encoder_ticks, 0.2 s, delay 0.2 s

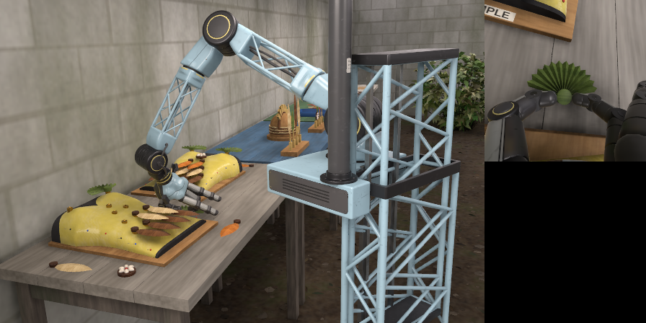R joints -16 56 28 105 110 -62 54, 628 237 811, 20 -52 -83, -81 -56 16, 24, tips 0 -26 158, 30 125 157, 0 21 160, -30 125 157. Torso joints 531. Base. Camera -791 1042 1399, 77 -58 -25, -61 -79 -4
1871,2683,2362,3247,3303,1347,2657,24,0,-26,158,30,125,157,0,21,160,-30,125,157,531,0,0,2048

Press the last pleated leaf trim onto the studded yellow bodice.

1873,2676,2365,3248,3308,1343,2651,6,0,-23,157,30,121,160,0,15,158,-30,121,161,531,0,0,2048
